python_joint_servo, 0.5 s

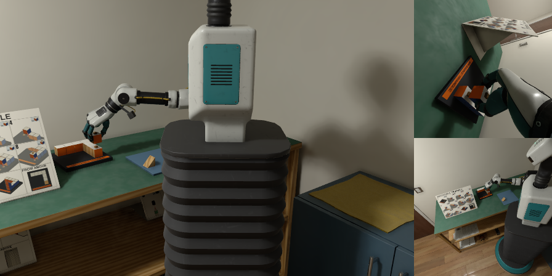R joints -2 50 100 51 -50 -43, 476 -474 105, 30 -36 -88, 76 65 0, 31, tips 15 23 124, 24 69 126, 7 69 126, -10 43 56, -22 41 51. Torso joints 453. Base. Camera 27 1113 639, -1 -95 -32, -100 0 1
arm.servo_j([-0.029, 0.870, 1.746, 0.882, -0.871, -0.742])
arm.gripper.move(0.031)
arm.move_thumb(0.015, 0.023, 0.124)
arm.move_index(0.024, 0.069, 0.126)
arm.move_middle(0.007, 0.069, 0.126)
arm.move_ring(-0.010, 0.043, 0.056)
arm.move_little(-0.022, 0.041, 0.051)
torso.move(0.453)
base.move(0.000, 0.000, 0.000)

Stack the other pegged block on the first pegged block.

arm.servo_j([-0.012, 0.847, 1.717, 0.894, -0.875, -0.772])
arm.gripper.move(0.016)
arm.move_thumb(0.016, 0.041, 0.120)
arm.move_index(0.023, 0.060, 0.124)
arm.move_middle(0.006, 0.059, 0.123)
arm.move_ring(-0.010, 0.044, 0.055)
